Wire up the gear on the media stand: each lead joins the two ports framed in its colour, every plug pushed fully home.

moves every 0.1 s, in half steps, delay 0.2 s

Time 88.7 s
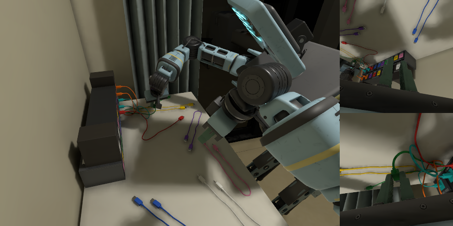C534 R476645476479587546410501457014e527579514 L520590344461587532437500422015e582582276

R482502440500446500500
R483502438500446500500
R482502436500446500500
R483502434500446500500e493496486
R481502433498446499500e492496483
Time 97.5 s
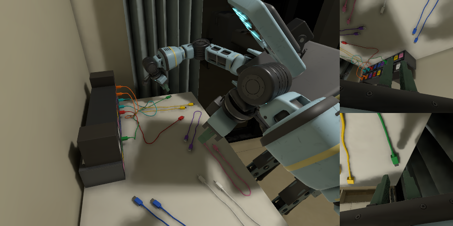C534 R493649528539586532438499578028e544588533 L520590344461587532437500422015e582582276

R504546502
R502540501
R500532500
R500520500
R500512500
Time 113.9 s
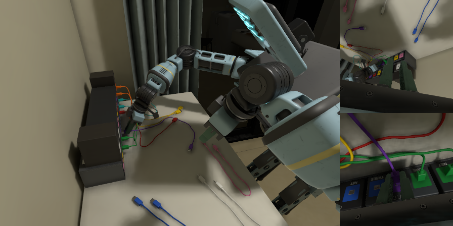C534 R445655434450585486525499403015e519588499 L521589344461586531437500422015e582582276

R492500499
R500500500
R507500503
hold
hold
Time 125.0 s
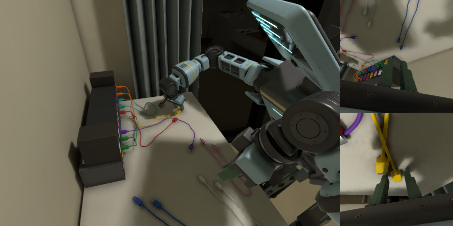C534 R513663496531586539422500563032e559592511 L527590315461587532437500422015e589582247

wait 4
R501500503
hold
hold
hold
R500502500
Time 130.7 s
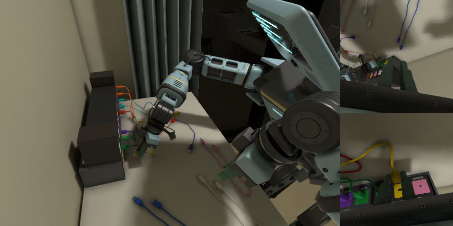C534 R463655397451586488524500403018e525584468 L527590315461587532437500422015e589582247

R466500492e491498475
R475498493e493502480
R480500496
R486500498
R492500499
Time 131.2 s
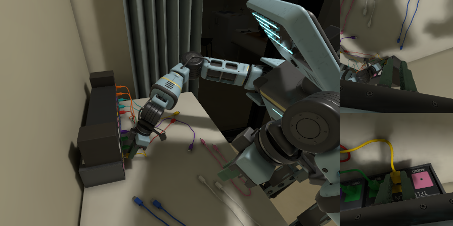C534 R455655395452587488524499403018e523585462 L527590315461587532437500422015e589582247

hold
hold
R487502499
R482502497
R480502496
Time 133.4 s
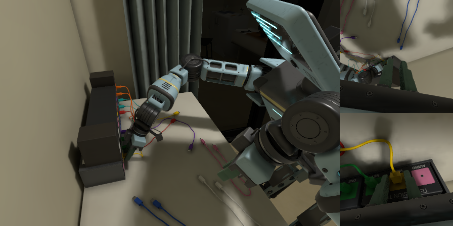C534 R452655394452587488524500403031e522586460 L527590315461587532437500422015e589582247

R578424521e531444555
R586416522
R585420521500502500500
R566438518
R543460512
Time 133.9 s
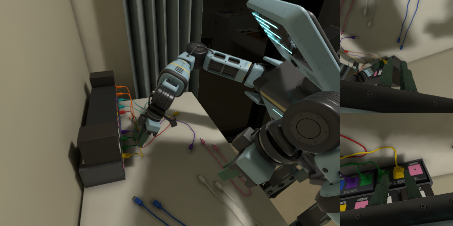C534 R468638398452587487525500403031e529575472 L527590315461587532437500423015e589582247

R522482505
hold
hold
hold
B500502500
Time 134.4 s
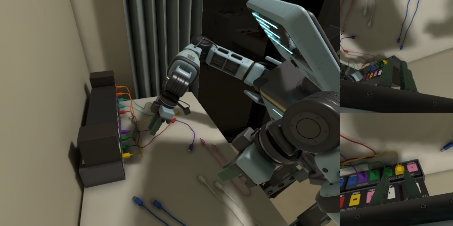C534 R479628401452587488524500403031e533571479 L527590315461587532437500422015e589582247

B500508500
B500517500
B500524500
B499527500
B499526500
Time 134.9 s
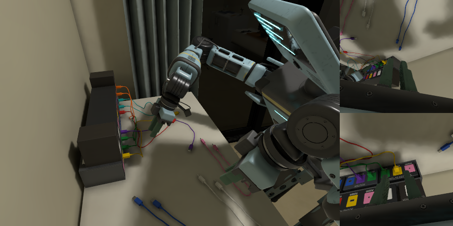C534 R480629397452587488524499403031e534571475 L528590311461587531437500423015e589582244

B500521500
B500513499
hold
hold
hold
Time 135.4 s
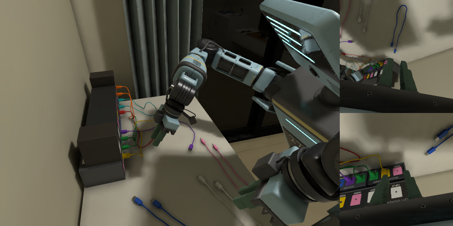C534 R483629386452587488524500403031e537571464 L531590300461586532437500423015e592582233

hold
hold
hold
hold
R502508475500504500504
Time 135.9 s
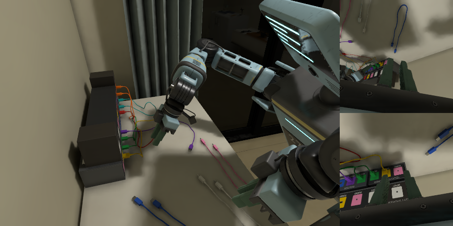C534 R483629387452587488524500403031e537571464 L531590301461587532437500423015e592582233

R505516448500510500500
R507522423500528500500
R507524414499546502500e460492380
R509526413499554502500e466494366
R509524419500558500500e477500366
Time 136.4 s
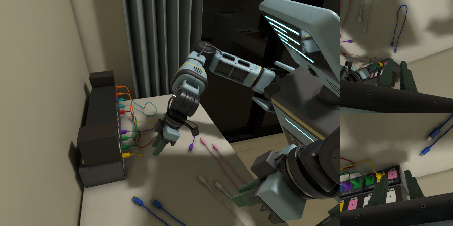C534 R484632375451587495509500400035e532571454 L531590301461587532437500423015e592582233

R511524424500558500500e486510366
R512524422499558502500e496518368
R511530418499556502500
R512536416500552500500
R512540438500536500500
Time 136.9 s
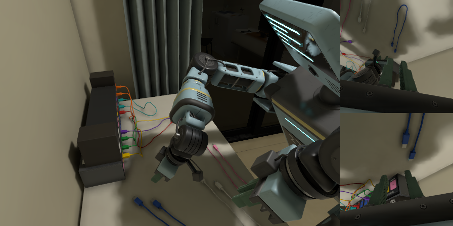C534 R486639353455587522457500410035e527572418 L531590301461587532437500423015e592582233

R507534464499518502500
R499520487499506502500
hold
hold
hold
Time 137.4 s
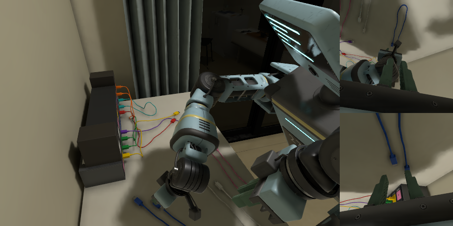C534 R488647341461586532437500422035e530581396 L531590301461587532437500423015e592582233

R494508508500500500494
R488520517
R488534517
R493544512e496518505
R497548507e498518499
R499544502
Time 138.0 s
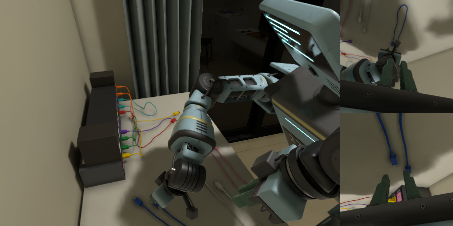C534 R486651344461587532437500422029e529584398 L531590301461587532437500423015e592582233

R498538499
R499534502
R499520502
R500512500
hold
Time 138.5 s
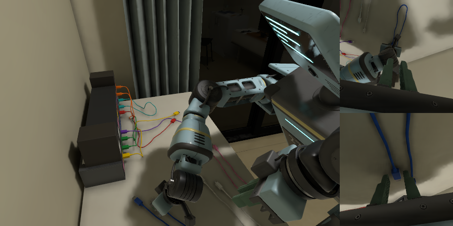C534 R486662345461586532437500422029e528589397 L531590301461587532437500423015e592582233

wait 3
R500504500
R500506500
hold
hold
R500506500498502499478
hold
R499506497
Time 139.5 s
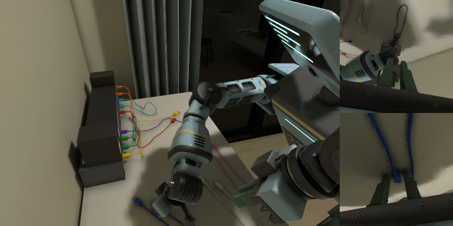C534 R486663345461586532437500422029e528590397 L531590301461587532437500423015e592582233

hold
hold
hold
R498492499500498500500
R496474505500496500500
R489446530500492500500
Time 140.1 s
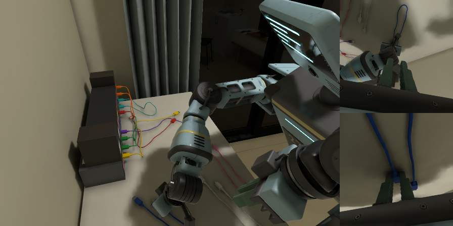C534 R486663345462587532436500423015e528590397 L531590301461587532437500423015e592582233

R484432558500488500500e486442572 Le500502500
R478444582500484500500e488446595
R473470597500480500500e490462609
R471488603501478498500e496476616
R473494604501476498500e502484612
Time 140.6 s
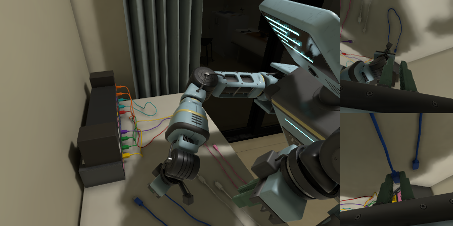C534 R483651355458586528444500417015e526580411 L531589301461587532437500423015e592582233

R473494604500474500500e511486616
R471496603500472500500
R471498603501470498500
R472496601500470500500e532500607
R474496602500470500500
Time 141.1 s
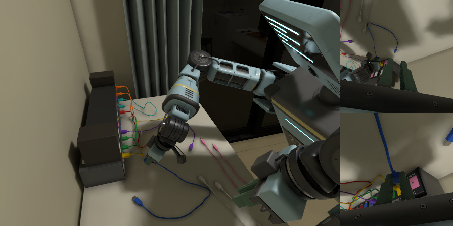C534 R475649383453587517465500406015e527576441 L531590301461587532437500423015e592583233

R474494602502470501500
R473498604503472499500
R474496602500472500500
R474496602500472500500
R474496602500474500500
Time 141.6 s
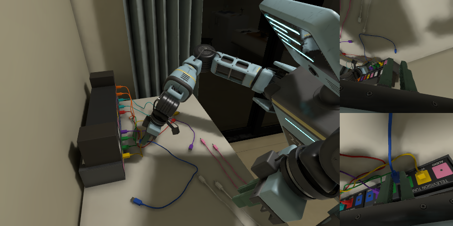C534 R468648411450587504492500400015e538579469 L531590301461587532437500423015e592582233

R473498604500476500500
R469504602502476501500
R462520593502478501500
R458536578501482498500
R463540545500490500500
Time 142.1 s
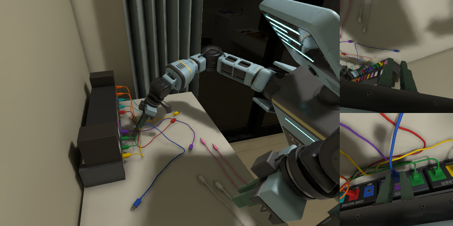C534 R460647438450586492516500401015e550585485 L531590301461587532437500423015e592582233

R476532516502494501500
R489518500
hold
R500500500
R500500500
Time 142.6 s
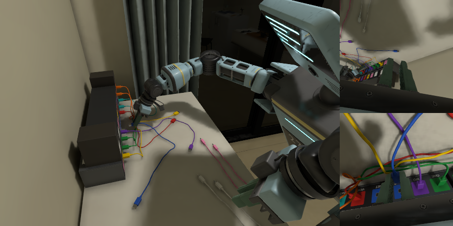C534 R452655449452587488525500403015e548590484 L531590301461587532437500423015e592582233

R498500499
R486498496
R472496494
R465496491497502501500
R463496491e471500470
R468498493e475500472
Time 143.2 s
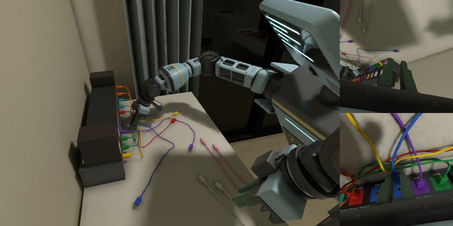C534 R449655448452587488525500403015e546590482 L531590301461587532437500423015e592582233

R475498493e480502476
R480500496e483500480
R485500496
R491500496
hold
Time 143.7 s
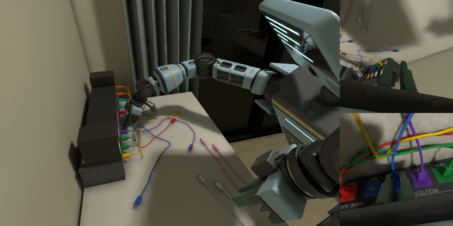C534 R442655447451586487524499403015e540590475 L531589301461587532437500423015e592582233

R496500498
hold
R494500498
R489500495
R483500495
R477500492
R473500493
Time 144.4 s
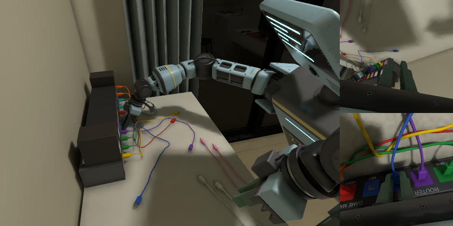C534 R441655446452587487524499403015e539590474 L531589301461587532437500423015e592582233

R473500493
R475500493
R473500493
hold
hold
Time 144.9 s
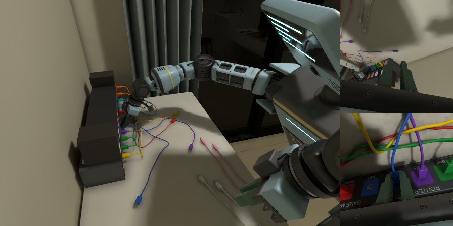C534 R439655446453588488524499403015e537591471 L532589301461586532437500423015e592582233

R486500496
R496500498499500508513
R499500497
hold
hold
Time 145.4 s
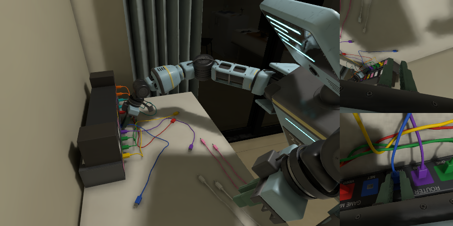C534 R439655446453587488524499403015e538591472 L531590301461587532437500423015e592582233

hold
hold
hold
hold
R521484502500500500507
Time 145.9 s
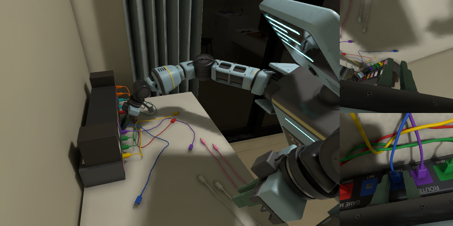C534 R439655446451586487524499403028e539591473 L531590301461587532437500423015e592582233

R544464504500498500500
R569440492500492500500
R584426473500486500500e560470558
R583422449499478502500e552472546
R575428428499472502500e536478528
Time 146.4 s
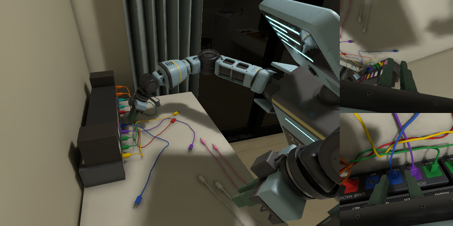C534 R450645445451586485528499404035e545587481 L531590301461587532437500423015e592582233

R565436410499468502500e519482512
R556442400499464502500e502478496
R546450389497462501500
R537460383497462501500
R531472378497460501500
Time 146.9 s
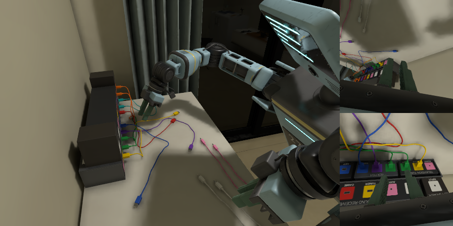C534 R469626420456584470556500417035e552580486 L531590301461587532437500423015e592582233

R523478375497460503500e460480452
R518490373497462503500e454480441
R511500374497464503500e450488433
R504514373497464503500e447500425
R499524376497466503500e446514418
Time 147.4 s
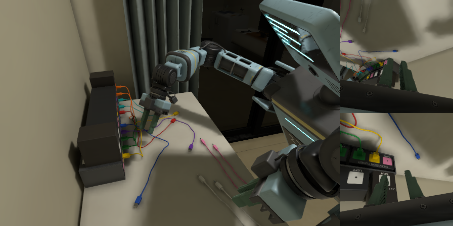C534 R475622390466583456580500439035e544576476 L531589301461587532437500423015e592582233

R493538379497468501500e448524413
R487554388497472501500e452536410
R483574403497482501500e460542415
R480588424497490501500e471546426
R483578454
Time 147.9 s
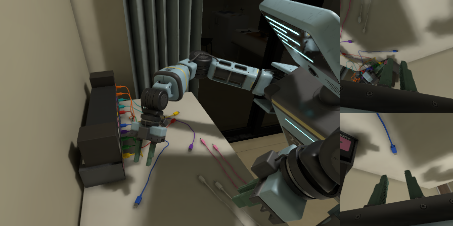C534 R474632358480581446594500465035e530580453 L531590301461587532437500423015e592582233

R486556481
R493530497
R497508501
hold
hold
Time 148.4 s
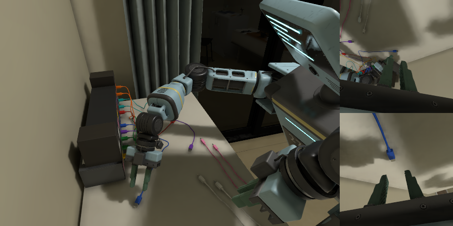C534 R470647349481581444595500467035e525589441 L531590301461587532437500423015e592582233

R494512498500498500494
R491526496502496501500
R491538496
R494542498500498500500
R498548499
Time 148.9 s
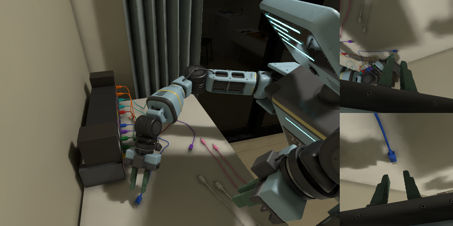C534 R469650349482581445595500469029e525591440 L531590301461587532437500423015e592582233

R498546499e499520493
R498538499
R500528500
R500518500
R500512500
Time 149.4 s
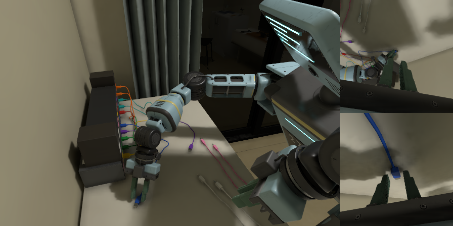C534 R468662348482581444595500469029e524598438 L531590301461587532437500423015e592582233

R500506500
hold
hold
R500506500500500500478
hold
hold
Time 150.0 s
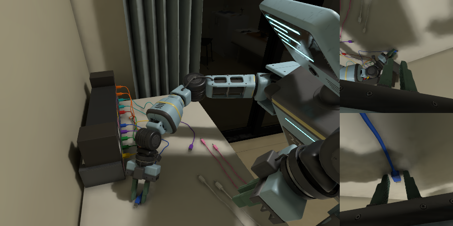C534 R469663348482581444595500470028e524599438 L531590301461587532437500423015e592582233

hold
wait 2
R501492503
R507474509502502501500
R517442527502504501500
R526420546500508500500e515438561
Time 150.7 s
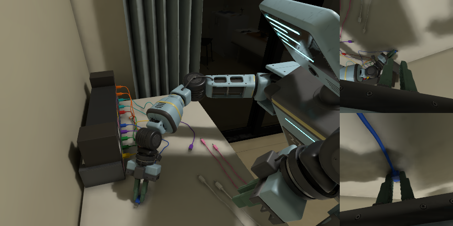C534 R469662349482581444595500469015e524599438 L531590301461587532437500423015e592582233

R527418564498516499500
R527430579501522498500
R522442590501526498500
R520452596500528500500e545464583
R518462601500530500500e550470580
